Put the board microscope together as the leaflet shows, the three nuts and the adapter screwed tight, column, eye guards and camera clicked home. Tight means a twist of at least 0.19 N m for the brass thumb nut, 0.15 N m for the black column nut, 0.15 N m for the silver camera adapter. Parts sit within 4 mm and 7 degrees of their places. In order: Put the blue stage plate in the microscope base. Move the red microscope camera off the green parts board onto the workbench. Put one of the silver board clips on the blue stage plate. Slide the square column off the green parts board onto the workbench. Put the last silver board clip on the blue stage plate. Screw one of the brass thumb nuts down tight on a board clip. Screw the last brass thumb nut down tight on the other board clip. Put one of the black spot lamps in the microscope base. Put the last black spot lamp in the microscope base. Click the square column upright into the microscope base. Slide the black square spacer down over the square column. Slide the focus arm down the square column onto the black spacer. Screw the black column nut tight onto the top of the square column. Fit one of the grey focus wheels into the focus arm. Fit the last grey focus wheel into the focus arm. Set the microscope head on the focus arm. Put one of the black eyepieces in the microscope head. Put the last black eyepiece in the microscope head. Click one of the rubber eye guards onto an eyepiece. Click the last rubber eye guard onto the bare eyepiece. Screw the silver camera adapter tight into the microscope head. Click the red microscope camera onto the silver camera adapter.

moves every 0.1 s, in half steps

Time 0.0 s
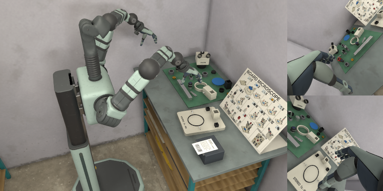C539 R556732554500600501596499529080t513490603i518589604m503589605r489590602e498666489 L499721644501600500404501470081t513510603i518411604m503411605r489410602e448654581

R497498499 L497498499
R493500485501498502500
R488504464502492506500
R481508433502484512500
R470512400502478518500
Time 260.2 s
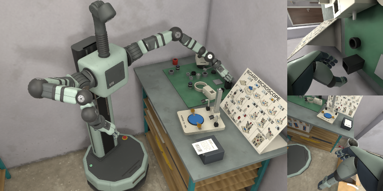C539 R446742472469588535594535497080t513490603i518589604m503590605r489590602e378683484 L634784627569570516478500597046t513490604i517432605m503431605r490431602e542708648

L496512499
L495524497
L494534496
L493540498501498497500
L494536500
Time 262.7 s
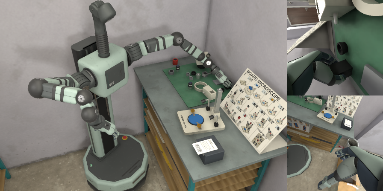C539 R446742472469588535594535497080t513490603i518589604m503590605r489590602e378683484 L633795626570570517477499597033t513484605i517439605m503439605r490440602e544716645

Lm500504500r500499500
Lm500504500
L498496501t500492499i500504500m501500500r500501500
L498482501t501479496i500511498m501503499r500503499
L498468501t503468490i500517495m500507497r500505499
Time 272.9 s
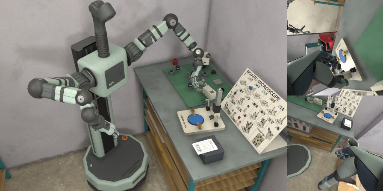C539 R445742472469588536594534497080t513490603i518589604m503590605r489590602e378683483 L582772596543576451577498564057t512496605i518426605m504426605r490425602e535687645

L568538548503530503500e534616540
L551528534503520501500
L540522521501514502500
L537524516501512502500
L534522514500510500500
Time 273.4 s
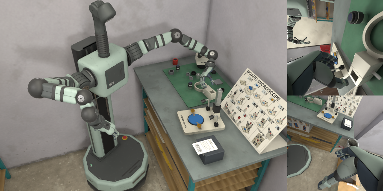C539 R445742472469588535594534497080t513490603i518589604m503590605r489590602e378683484 L596781605530578445588500547057t512496605i518426605m504426605r490425602e542714650

L529518512500510500500
L514508506
hold
L497496499
hold
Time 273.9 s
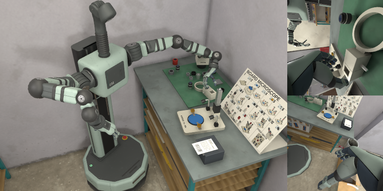C539 R446742472469588535594535497080t513490603i518589604m503590605r489590602e378683484 L600783607527578444590500543057t512496605i518426605m504426605r490425602e543722647

hold
hold
hold
L495498497
hold
hold
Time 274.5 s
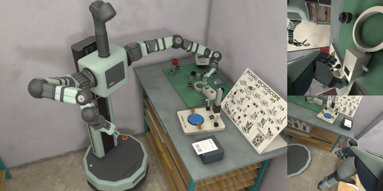C539 R446742472469588535594535497080t513490603i518589604m503590605r489590602e378683484 L600784606527578444590499543057t512496605i518426605m504426605r490425602e544721647

L496496499
hold
hold
L496514501
L496528501
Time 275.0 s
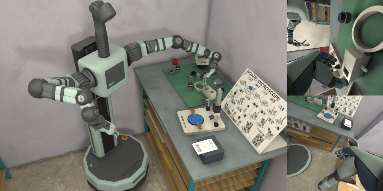C539 R446742472469588535594535497080t513490603i518589604m503590605r489590602e378683484 L600786606527578444590500543057t512496605i518426605m504426605r490425602e544722647

L498538501
L498542501
L498538501
L498526501
L498514501
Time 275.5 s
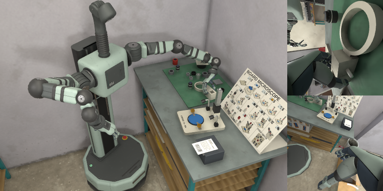C539 R446742472469588535594535497080t513490603i518589604m503590605r489590602e378683484 L600795606527578444590500543057t512496605i518426605m504426605r490425602e544729645

hold
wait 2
Lt500496500i500504500m500504500r500503500
Lt500495500i500506500m500505500r500505500
Lt500495500i500506500m500505500
Lt500496500i500505500m500505500r500505500
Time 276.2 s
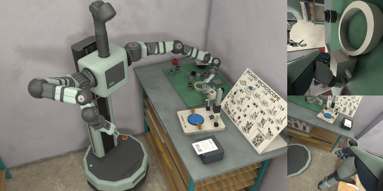C539 R446742472469588535594535497080t513490603i518589604m503590605r489590602e378683484 L600795606527578444590499543049t512492605i518430605m504430605r490429602e544730644

Lt500496500i500505500m500505500r500505500
Lt500496500i500501500m500505500r500505500
Lt500496500i500499500m500499500r500505500
Lt500494500i500504500m500501500r500501500
Lt501482497i500511499m500505499r500503499
Lt502471492i499518497m500510498r500505499
Lt503469490i499518496m500511497
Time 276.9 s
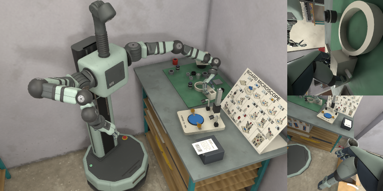C539 R446742472469588535594535497080t513490603i518589604m503590605r489590602e378683484 L600795606527578444590499543040t512486604i517434605m504434605r489434602e544730644

Lt503468490i499520496m500512497
L496492501i500520495
L496482501m500512497
L496472499r500505499
L496468499
L496466499
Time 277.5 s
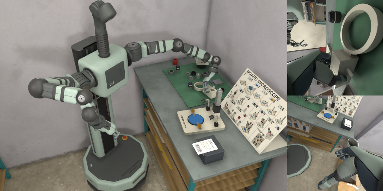C539 R446742472469588535594535497080t513490603i518589604m503590605r489590602e378683484 L600791606527578444590499543039t514487605i518435605m504435605r489435602e544727645

L496464499t500467489
L496466501
L496470501
L496478501
L496486499
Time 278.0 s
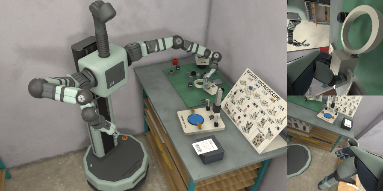C539 R446742472469588535594535497080t513490603i518589604m503590605r489590602e378683484 L600784606527578444590499543039t515487605i518435605m504435605r489435602e544722647

hold
hold
L496496501t498467490r501504500
L499486498
L504468494500496500500
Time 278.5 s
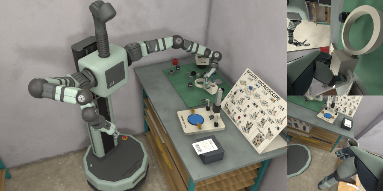C539 R446742472469588535594535497080t513490603i518589604m503590605r489590602e378683484 L601783606527578444590500543039t513487605i518435605m504435605r490435602e544722647

L512440486503492501500
L520412479503490501500
L527390472502488499500
L529380472503484501500
L531378471503484501500
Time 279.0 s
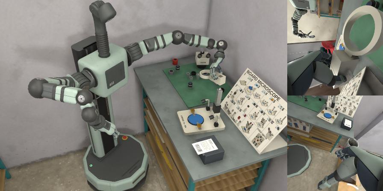C539 R446742472469588535594535497080t513490603i518589604m503590605r489590602e378683484 L608757600533579449584500554039t513487605i518435605m504435605r490435602e544712644

L530376469500484500500
L532382462501480502500
L536390449503472501500
L534418424505460503500
L532452395506442504500
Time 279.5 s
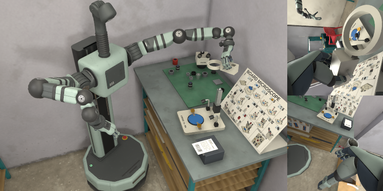C539 R446742472469588535594535497080t513490603i518589604m503590605r489590602e378683484 L619731585544581462566500575039t512487605i518435605m504435605r490435602e545703631

L513480391506436504500
L484492411505444503500
L463496430503450501500
L450496434503452501500
L427498429503450503500e450426480
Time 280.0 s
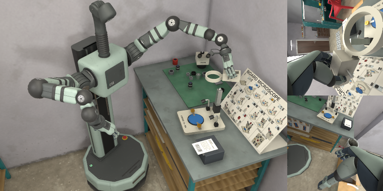C539 R446742472469588535594535497080t513490603i518589604m503590605r489590602e378683484 L614730562554584490520499598039t512487605i518435605m504435605r490435602e535680627

L408498431506450504500e447430477
L404496443505458503500e449440472
L416498460503468501500
L443508478501480502500
L472514490501490502500
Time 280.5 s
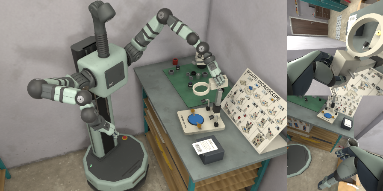C539 R445742472469588536594534497080t513490603i518589604m503590605r489590602e378683484 L594731551552585509489496599039t512487605i518435605m503435605r490435602e523666622

L491510497
hold
hold
Lt502467489i499519496
hold
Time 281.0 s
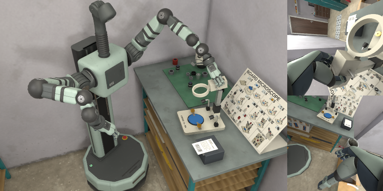C539 R446742472469588536594535497080t513490603i518589604m503590605r489590602e378683484 L593732550552585509489496599039t512487605i518435605m503435605r490435602e523666621

L497496503
L497496505
hold
hold
L499500503497498509500
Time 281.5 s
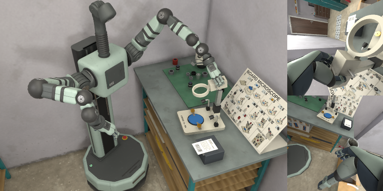C539 R446742472469588536594535497080t513490603i518589604m503590605r489590602e378683484 L593733551551585509489496599039t512487604i518435605m503435605r490435602e523666621

L499504503495498516500
L499506503492498521500
L499508503492496521500
L499510503493496519500
L496510501496498514500
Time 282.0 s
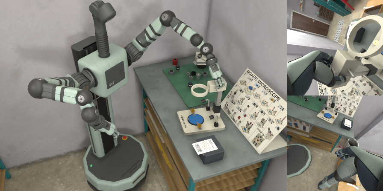C539 R446742472469588536594535497080t513490603i518589604m503590605r489590602e378683484 L593736551535594505486500599039t512487604i518435605m503435605r490435602e527670622

L496504501496500508500
hold
hold
hold
L498502501
L498506501
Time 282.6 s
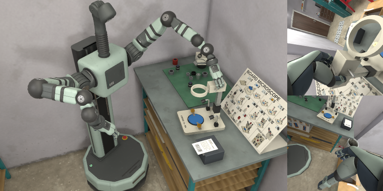C539 R446742472469588536594534497080t513490603i518589604m503590605r489590602e378683484 L593737550533594504486501599039t512487604i518435605m503435605r490435602e528671623

L498506501501500502500
L496502501
L496500501t503467489m501510498r499505499
hold
hold
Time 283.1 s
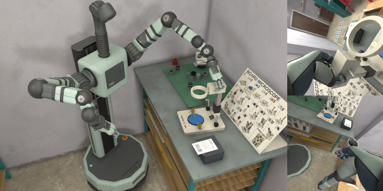C539 R446742472469588536594535497080t513490603i518589604m503590605r489590602e378683484 L593739550532594504486500599039t512487604i517435605m504435605r489435602e529672622

hold
L497510503
L497526503
L499538503
L499542503
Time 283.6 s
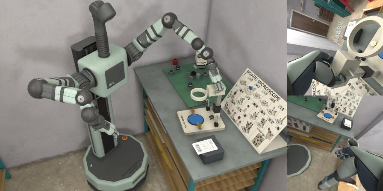C539 R445742472469588536594534497080t513490603i518589604m503590605r489590602e378683484 L593744550533594504487500599039t512487604i517435605m504435605r489435602e530674622

L497546503
L496546501
L496544501
L497542503
L496540501
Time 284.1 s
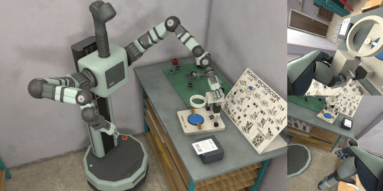C539 R446742472469588535594535497080t513490603i518589604m503590605r489590602e378683484 L593758550532595504487500599039t512487604i517435605m504435605r489435602e534679621

L496538501
L496530501
L496520501
L496508501
hold
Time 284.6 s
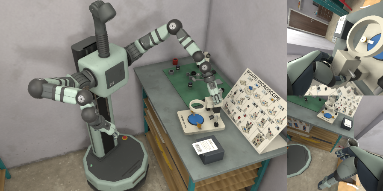C539 R446742472469588536594535497080t513490603i518589604m503590605r489590602e378683484 L593765550532594504487500599039t512487604i517435605m504435605r489435602e537682619

hold
L497498503t502474494i500515497m500508499r501503500
Lt500491499i500505500m500503500r500501500
Lt500501500i500499500m500499500r500499500
L496498501500500500500
Li500499500r500499500
L499498503t501500500m500499500r500499500
Lt500502500i500497500m500497500r500497500
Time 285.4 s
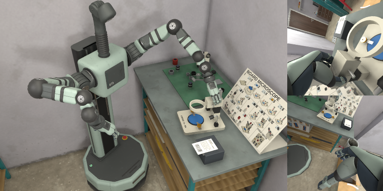C539 R445742472469588536594534497080t513490603i518589604m503590605r489590602e378683484 L593765550532594504487500599044t512490604i518433606m504433605r489433602e537682619

Lt501507500i500494500m500493500r500494500
Lt500508500i500492500m500491500r500491500
Lt500505500i500495500m500494500r500494500
L499496503m500498500r500498500
L494486502t500499500m500501500
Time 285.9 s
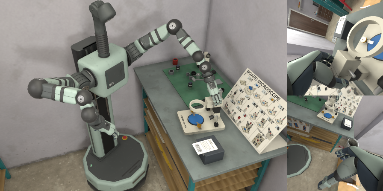C539 R445742472469588536594534497080t513490603i518589604m503590605r489590602e378683484 L593765550532594504487500599059t512497605i518425606m504424605r489425602e537682619

L490474501i500501500
L485460500
L482454502e485480511
L485460500e488484510
L490470501
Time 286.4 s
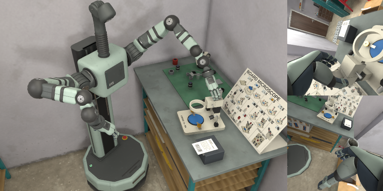C539 R445742472469588535594534497080t513490603i518589604m503590605r489590602e378683484 L589755550533594504487501599057t512496605i518426606m504425605r489425602e533677622

L494484500
hold
hold
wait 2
Lt500501500i500497500m500499500r501501500
Lt500506500i501493500m500496500r501514497
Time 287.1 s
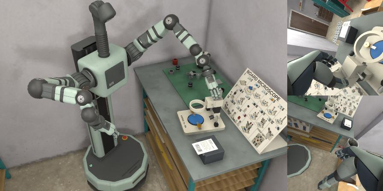C539 R445742472469588536594534497080t513490603i518589604m503590605r489590602e378683484 L589754550532595504487500599059t512496605i518424606m504425605r489426602e532676622

Lt500511499i502489499m501490500r501534482
Lt501513499i502490499m501487500r502538462
Lm501489500r502524460
Li501495499r501508473
Lr500501489
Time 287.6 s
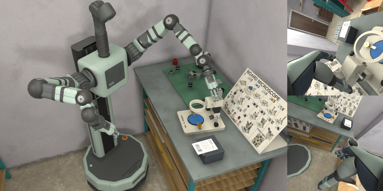C539 R445742472469588536594534497080t513490603i518589604m503590605r489590602e378683484 L589754550532595504487500599081t513510603i520411604m505411606r491466558e532676622

Lt500501500r500500496
L499496503t500495501i500504501m500502500
L501478508500496500500t500491501i500508501m500505499
L502456514500494500500t500488501i500510501m500508500
L505426528500488500500t500490501i500510500m500510500
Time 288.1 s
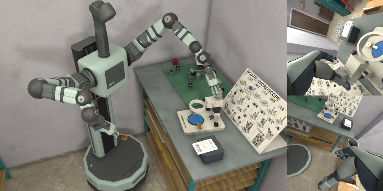C539 R446742472469588536594535497080t513490603i518589604m503590605r489590602e378683484 L590748552532595505483500599070t513501604i520420605m505417605r491466556e531674624

L509408548498478501500i500510500m500511500
L519424578498462501500t500497499i500505500m500511500
L528456607498450501500t499497498i500505500m500505500
L533482624498442501500t499494499i500504500m500505500
L535494628498440501500t500499500r500500499e482498543
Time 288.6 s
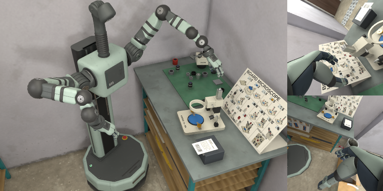C539 R445742472469588536594534497080t513490603i518589604m503590605r489590602e378683484 L596734578527595515444502583051t512492605i520430605m505429605r491466556e521667635

L535498628500438500500t501488499i499509499m500510498r500500498e486502536
L533498628500438500500t500499500i500501500m500501500r501500500e489500525
L533498628498440501500t500492499i500503500m500503500r501500500
L535498628498440501500t500503500i500496500m500497501r500500501
L535498628501438502500t500503500
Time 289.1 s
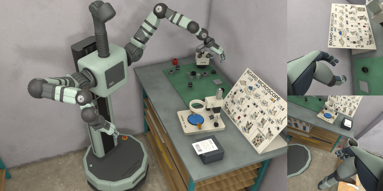C539 R445742472469588536594534497080t513490603i518589604m503590605r489590602e378683484 L605734613514596525408503539042t513487604i520433605m505433605r492466555e518667644

L535498628501438502500
L535500628498440501500
L533500628498440501500
L533500628500440500500
L532500626500440500500
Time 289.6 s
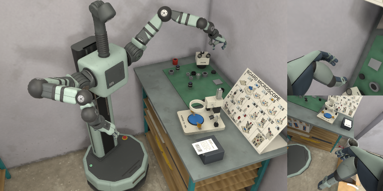C539 R446742472469588535594534497080t513490603i518589604m503590605r489590602e378683484 L614734644498596527401501488047t513490604i520431605m505431605r492466556e524671641

L530514621498442501500
L528536608498448501500
L519568574500466500500
L509594541502482499500
L502604520502492499500
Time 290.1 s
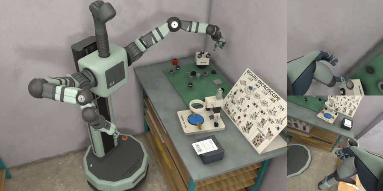C539 R446742472469588535594535497080t513490603i518589604m503590605r489590602e378683484 L620751669486596523413500450047t513490604i520431605m505431605r492466556e537687638

L499606511499494498500
L499606509499496498500
L499606509500496500500
L501602508500496500500
L501594508
